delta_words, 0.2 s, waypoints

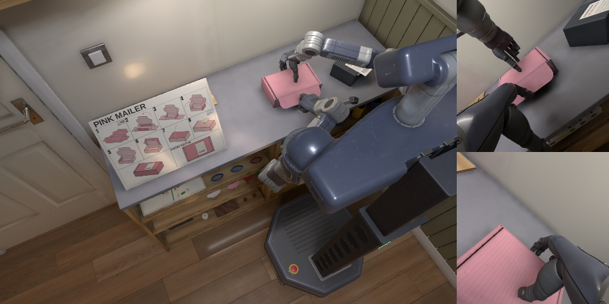R 217 1052 938, 8 99 -14, -45 16 88, 74, tips 15 2 124, 24 91 126, 6 90 126, -10 40 67, -22 39 60. L 286 1080 752, -3 100 8, 36 9 -93, 96, tips 15 12 123, 24 -101 126, 6 -108 124, -10 -40 66, -22 -39 60. Base. Camera 1961, -4 88 47, 100 4 0

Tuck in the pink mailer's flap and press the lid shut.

R down 4 away 1 tipnear 1 ccw 1 tipright 1 close 2t501502500i500500499m500500500r500500500l500500500 L left 1 down 25 away 1 tipnear 1t500500500i500496498m501504502l500500500 B500500500
